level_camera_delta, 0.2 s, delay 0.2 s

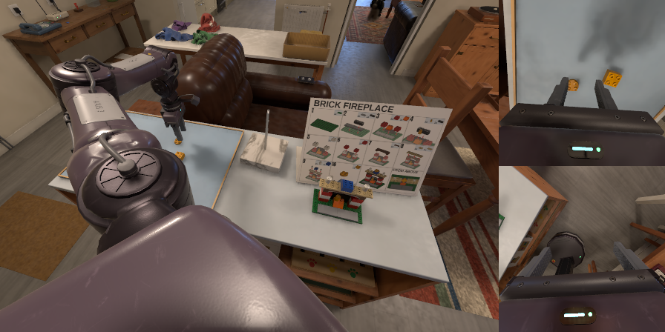R 516 282 -76, 4 100 1, 51 -1 -86, 110. L -274 556 629, 0 100 -1, -2 -1 -100, 46. Base. Head 54 50. Camera 635, 0 77 63, 100 0 0

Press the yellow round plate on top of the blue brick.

R500500500 L463526522501497501500 B500500500 E500500
